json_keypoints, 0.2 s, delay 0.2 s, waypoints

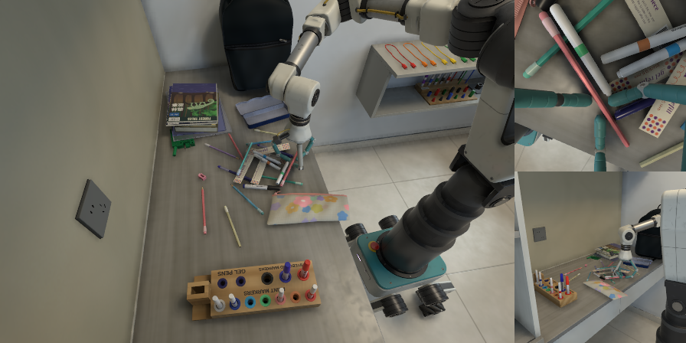R 390 -287 -18, 3 4 -100, -13 -99 -4, 23, tips 0 -18 167, 15 9 167, -16 9 167. Base. Camera 622 250 697, -12 -60 -79, -97 23 -3
{"arm": {"points": [386.4, -291.5, 101.8, 392.7, -265.4, -17.1, 387.2, -308.4, -18.9], "thumb": [0.0, -18.2, 167.5], "index": [15.4, 8.9, 167.0], "middle": [-15.8, 9.1, 167.2]}, "base": [0.0, 0.0, 0.000]}

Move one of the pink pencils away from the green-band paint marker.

{"arm": {"points": [386.6, -291.6, 102.0, 392.0, -271.8, -17.2, 388.2, -302.3, -18.5], "thumb": [0.0, -10.2, 167.4], "index": [9.6, 5.9, 167.0], "middle": [-10.0, 6.1, 167.1]}, "base": [0.0, 0.5, 0.000]}
